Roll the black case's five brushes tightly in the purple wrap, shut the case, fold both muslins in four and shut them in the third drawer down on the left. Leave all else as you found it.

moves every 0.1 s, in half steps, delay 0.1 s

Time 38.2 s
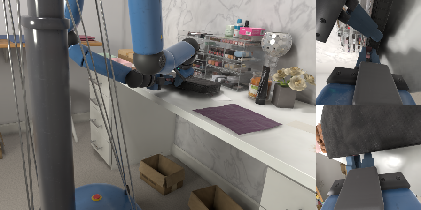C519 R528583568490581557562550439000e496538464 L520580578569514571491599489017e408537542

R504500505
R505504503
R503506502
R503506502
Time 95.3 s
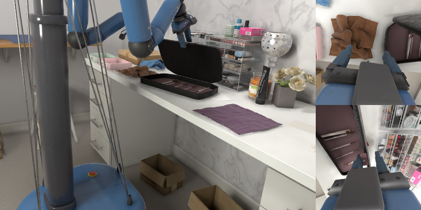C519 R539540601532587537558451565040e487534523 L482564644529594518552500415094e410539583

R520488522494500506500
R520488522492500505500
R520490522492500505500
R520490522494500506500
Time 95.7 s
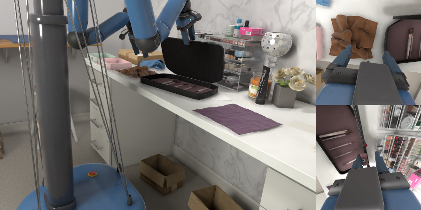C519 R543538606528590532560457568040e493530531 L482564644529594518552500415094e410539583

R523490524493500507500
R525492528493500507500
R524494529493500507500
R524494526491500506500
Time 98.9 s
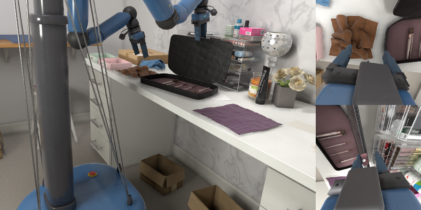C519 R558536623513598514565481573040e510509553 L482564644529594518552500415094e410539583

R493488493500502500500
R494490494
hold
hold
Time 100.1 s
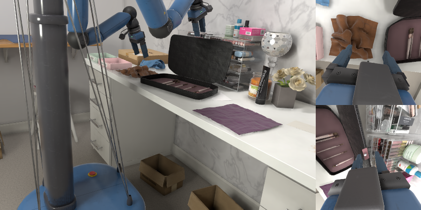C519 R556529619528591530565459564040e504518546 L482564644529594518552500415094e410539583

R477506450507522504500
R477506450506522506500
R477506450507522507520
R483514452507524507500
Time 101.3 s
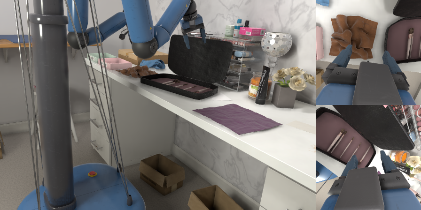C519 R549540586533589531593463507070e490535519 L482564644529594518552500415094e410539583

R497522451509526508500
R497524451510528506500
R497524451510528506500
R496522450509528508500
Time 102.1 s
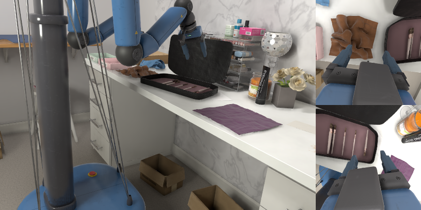C519 R547550565536589529590476463070e477539501 L482564644529594518552500415094e410539583

R492522455506530509500
R491522454507530511500
R491522454507530511500
R491522454505528510500
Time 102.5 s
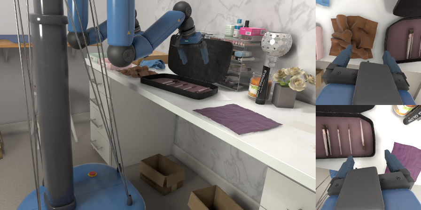C519 R545555555535590525580485441094e471539495 L482564644529594518552500415094e410539583

R491522454505528510500
R492524455506530509500
R492524455506530509500
R491522454505530510500
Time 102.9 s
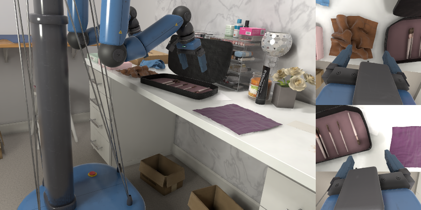C519 R543561545534592522565494424094e464539491 L482564644529594518552500415094e410539583

R490520459505528510500
R494512475504516505500
hold
hold
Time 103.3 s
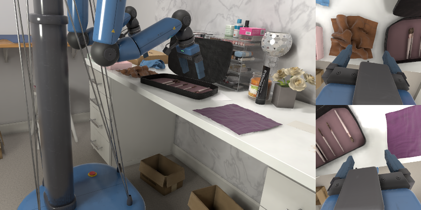C519 R542564537532593520552501415094e458538489 L482564644529594518552500415094e410539583

hold
B500498500
B500494500
B499487500
L501498498 B498480499
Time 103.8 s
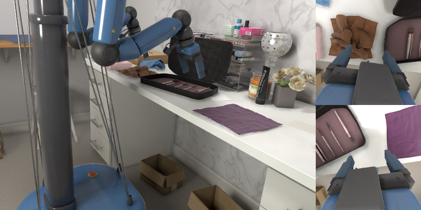C519 R542564537532593520553500415094e459538488 L482564643529594518552500415094e411539583

B498473499
B498466499
B497461499
B497457499
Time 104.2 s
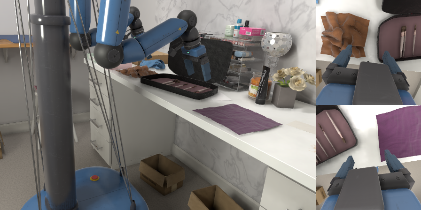C519 R547564526532593520552500415094e464538477 L488564633529594518552500415094e416539572

B497453499
B496449499
B496447498
B496445498
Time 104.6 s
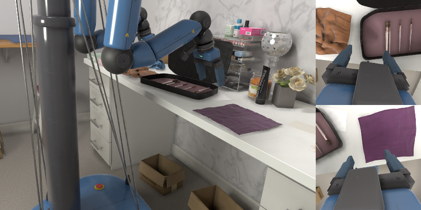C519 R557564508532593520552500415094e473538459 L498564615529594518552500414094e426539554

B496443498
B495443499
B496444499
B496446498
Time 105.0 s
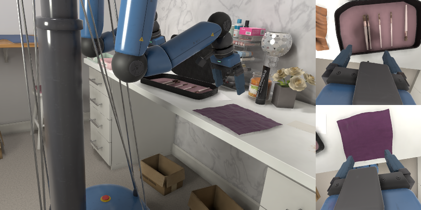C519 R569564484532593520552500414094e484538436 L510564591529594518551500414094e438539532

B496448498
B496451499
B497455499
B497460499
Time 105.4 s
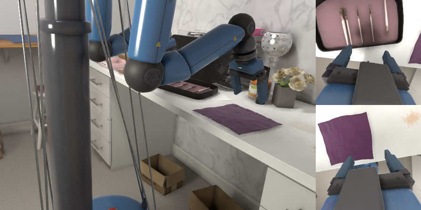C519 R579564462532593520551500414094e495538415 L521564570529594518551500414094e448539511

B497465499
B498470499
B499476499
B499483499
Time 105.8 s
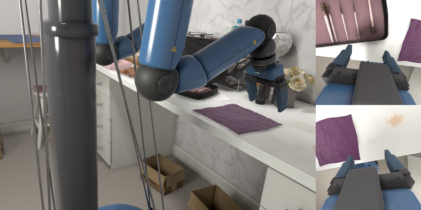C519 R587564447532593520551500414094e502538400 L529564555530594518551500414094e456539496

B499490500
hold
hold
hold
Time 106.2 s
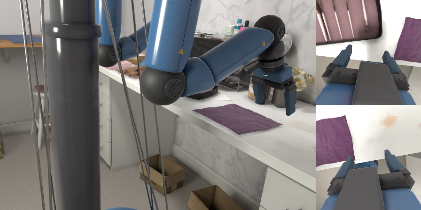C519 R589564443532593520551500414094e504538396 L531564550529594518551500414094e458539492

hold
hold
L501500503500500500496
L495506527498496503500
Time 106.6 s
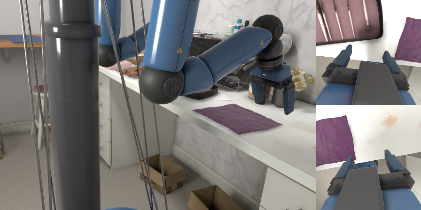C519 R589564443532593519551500414094e504538396 L531564551530594517551500414094e458539492

L492514556493492508500
L490518571492490509496
L490518571493490508500
L491518567493490508496
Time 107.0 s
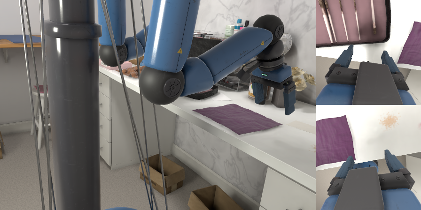C519 R589564443532593519551500414094e504538396 L530567561525596515555499416086e465539498

L489516566492490509500
L489516566494490510496
L490516568495490509500
L490516568493490508496
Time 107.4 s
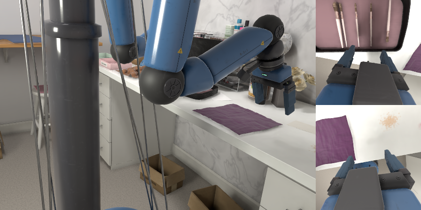C519 R589564443532593519551500414094e504538396 L528571576517598511561498421078e473538509

L491518567493490508500
L491522558494492510496
L490526548494492510500
L490528545495492509496
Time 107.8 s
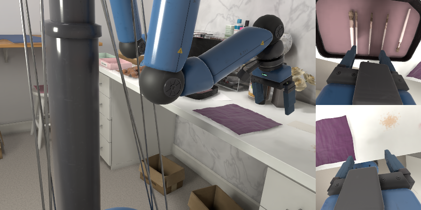C519 R589564443532593519551500414094e504538396 L525575591510599506567498426070e479535521

L489528547495492509500
L490528545494492510496
L492526542494492510500
L494516526497494505496
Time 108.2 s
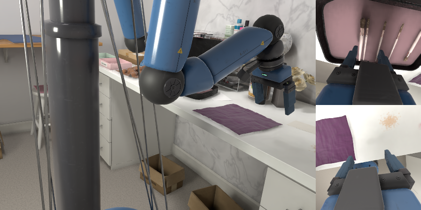C519 R589564443532593519551500414094e504538396 L523582601503600501571499430062e483531531

L498504508
L500498500502500501496
hold
L501498498500500500496
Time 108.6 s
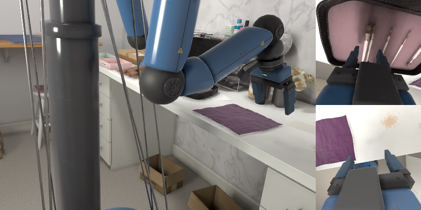C519 R589564443532593519551500414094e504538396 L522584605500600500573500432054e484529534

hold
L500502500500500500496
L499510502
L499518502
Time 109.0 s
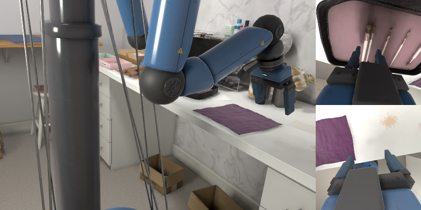C519 R589564443532593519551500414094e504538396 L522584604500600500573500432046e484529534

L499522502
L500522500
L500522500
L499520502501500498497
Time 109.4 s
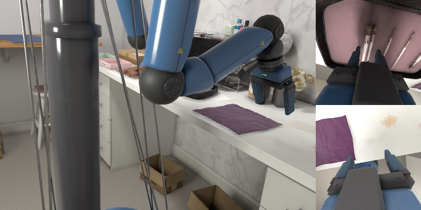C519 R589564443532593519551500414094e504538396 L522589605500600500573500432046e484529534

L499512502501500498497
hold
hold
L501498498500500500497
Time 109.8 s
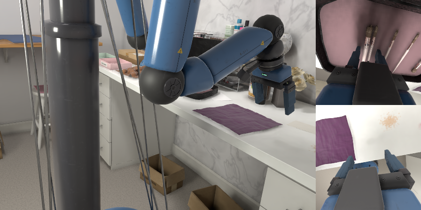C519 R589564443532593519551500414094e504538396 L522592605500600500573500432046e484529534

hold
hold
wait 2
L497500501
hold
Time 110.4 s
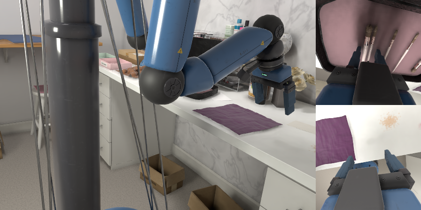C519 R589564443532593519551500414094e504538396 L522592605500600500573500432043e484529534

L499500502
hold
L500498500
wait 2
L500502500
L500506500
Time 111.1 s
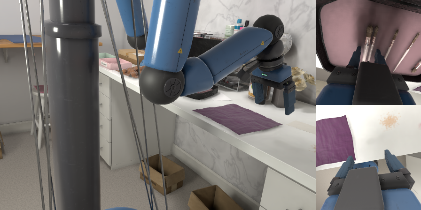C519 R589564443532593519551500414094e504538396 L522592605500600500573500432043e484529534

L500506500
L500506500
L500506500
L500506500
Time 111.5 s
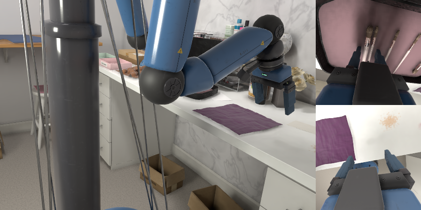C519 R589564443532593519551500414094e504538396 L522593605500600500573500432043e484529535

L500500500
hold
hold
hold
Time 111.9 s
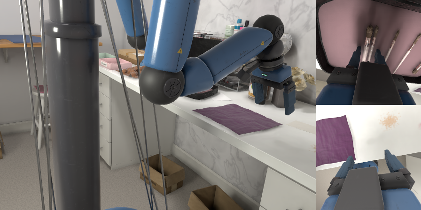C519 R589564443532593519551500414094e504538396 L522593605500600500573500432043e484529535

hold
hold
L499498502500500500497
hold
hold
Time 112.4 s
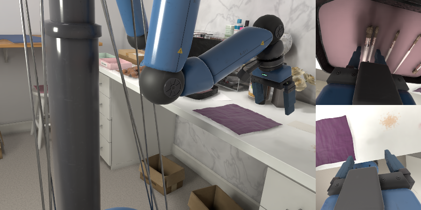C519 R589564443532593519551500414094e504538396 L522593605500600500573500432042e484529535

L500498500500500500497
hold
L500498500500500500497
hold
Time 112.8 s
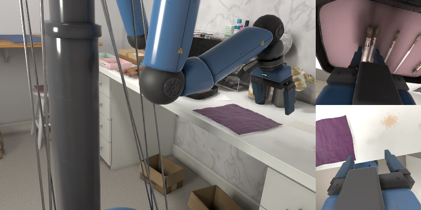C519 R589564443532593519551500414094e504538396 L522593605500600500573500432034e484529535

L500500500500500500497
hold
L500500500500500500497
hold
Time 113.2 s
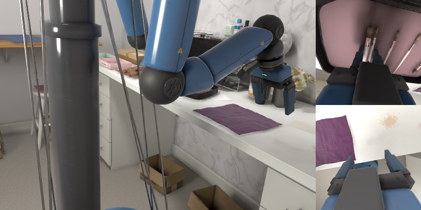C519 R589564443532593519551500414094e504538396 L522593605500600500573500432028e484529535

L500500500500500500497
hold
L499498497500500500497
hold
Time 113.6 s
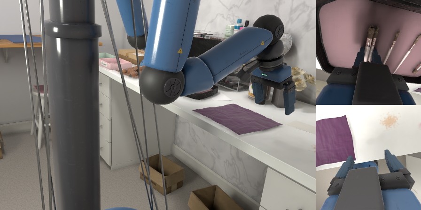C519 R589564443532593519551500414094e504538396 L522593605500600500573500432023e484528535

L500500500500500500497
hold
hold
hold
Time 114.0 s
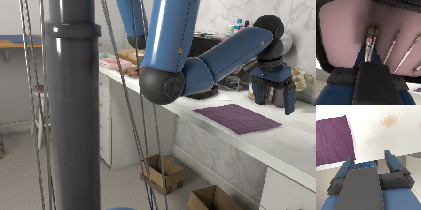C519 R589564443532593519551500414094e504538396 L522593605500600500573500432022e484529535

hold
L500484500
L501468498
L501462498
L499464497
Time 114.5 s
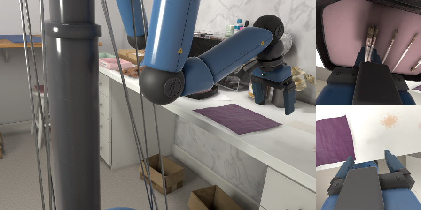C519 R589564443532593519551500414094e504538396 L522589605500600500573500432022e484529534

L500464500
L500466500
L500480500
L500494500
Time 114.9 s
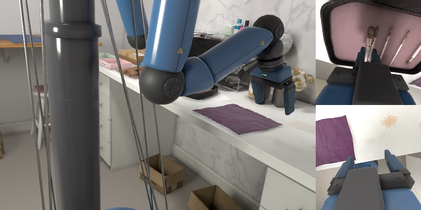C519 R589564443532593519551500414094e504538396 L522582605500600500573500432022e484529534

hold
hold
hold
hold
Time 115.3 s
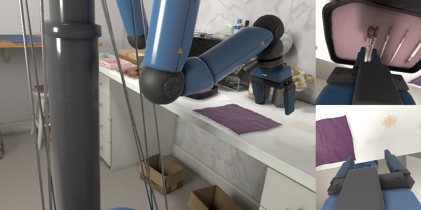C519 R589564443532593519551500414094e504538396 L522581605500600500573500432022e484529535

hold
hold
hold
hold
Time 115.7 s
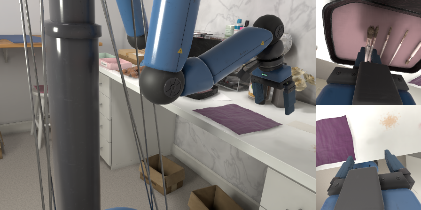C519 R589564443532593519551500414094e504538396 L522581605500600500573500432022e484529535

hold
hold
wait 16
L511496469500490500500
L525494438500480500500
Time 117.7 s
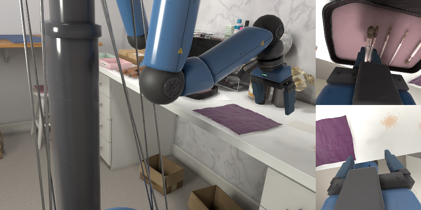C519 R589564443532593519551500414094e504538396 L522581605500600500573500432022e484529535

L530494427500478500500
L530494430500478500500
L529496431498478499500
L528496433498478499500
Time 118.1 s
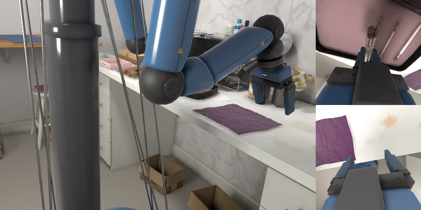C519 R589564443532593519551500414094e504538396 L528580590500600501583500444022e483533525

L528496430497478501500
L528496430499478502500
L529494431500478500500
L529494431498478499500
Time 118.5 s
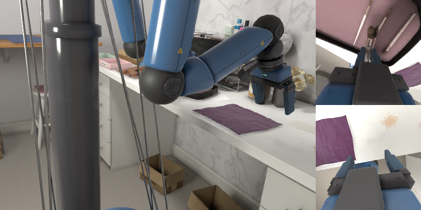C519 R589564443532593519551500414094e504538396 L534579575500600500591500459022e482535517

L528496430498478499500
L529496431500478500500
L529494431500480500500
L529494431498480499500
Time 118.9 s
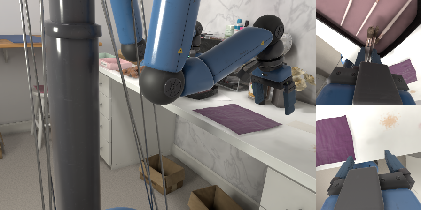C519 R589564443532593519551500414094e504538396 L541578560500600500597500476022e481537510

L530500434498478499500
L531504437500476500500
L532506438500478500500
L531508440498478499500
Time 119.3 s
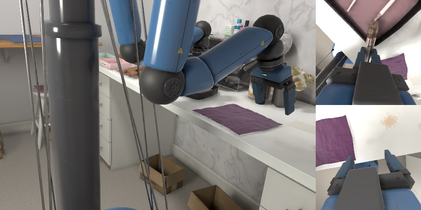C519 R589564443532593519551500414094e504538396 L548578545500600500600500493022e480537506

L531508440498478499500
L532506438500478500500
L532504438500478500500
L531506440498478499500
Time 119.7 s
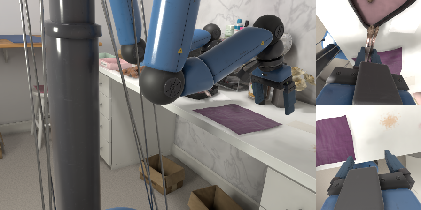C519 R589564443532593519551500414094e504538396 L555580531500600500600500510022e482537503

L531506440498478499500
L531506437500476500500
L531506437500476500500
L531506440498478499500
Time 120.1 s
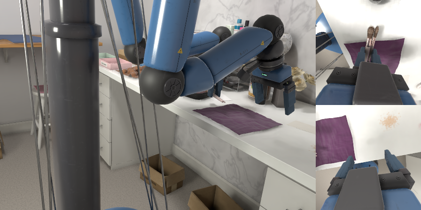C519 R589564443532593519551500414094e504538396 L562581517500600500596500527022e485537501

L531506440498478499500
L532506438500478500500
L532504438500478500500
L529510443498480499500
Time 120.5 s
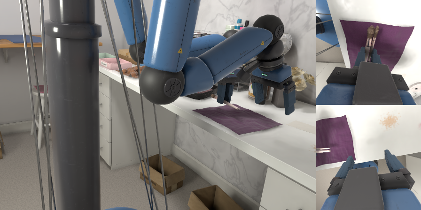C519 R589564443532593519551500414094e504538396 L569583503500600500590500543022e490535498

L518534466499488497500
L504554489
L498540499
hold
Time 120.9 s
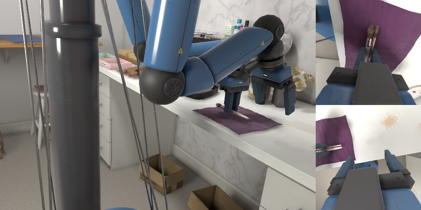C519 R589564443532593519551500414094e504538396 L573590495500600500585500552022e493535496

L499500502500500500500
hold
hold
hold
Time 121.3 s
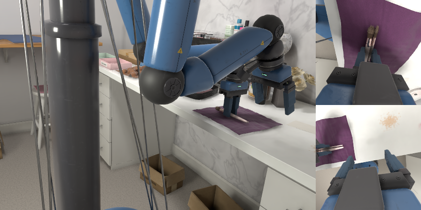C519 R589564443532593519551500414094e504538396 L573592496500600500585500552022e493535496

L500502500
L500504500
L500506500
L500506500
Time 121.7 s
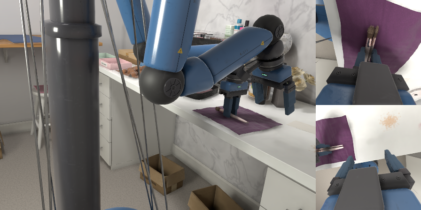C519 R589564443532593519551500414094e504538396 L573592496500600500585500552022e493535496

L500506500
L500506500
L500506500
L498506499
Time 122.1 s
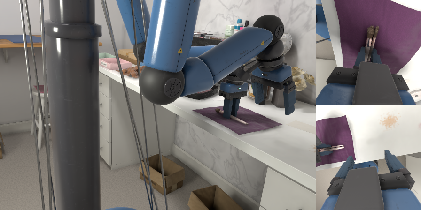C519 R589564443532593519551500414094e504538396 L573594496500600500585500552022e493535496

L498506499
L498506499
L500500500
hold
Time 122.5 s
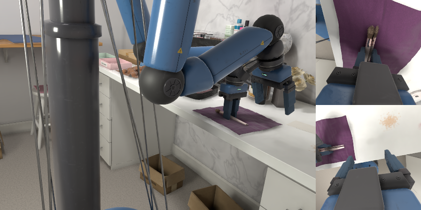C519 R589564443532593519551500414094e504538396 L573594495501600500585499552022e493535496

L500500500
hold
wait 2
L500498500500500500490
L500496500500500500512
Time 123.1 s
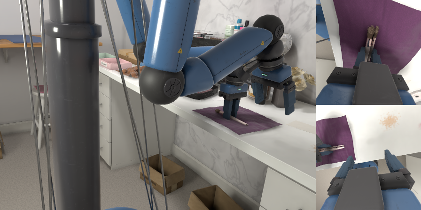C519 R589564443532593519551500414094e504538396 L573594495501600500585500552022e493535496

hold
hold
hold
hold
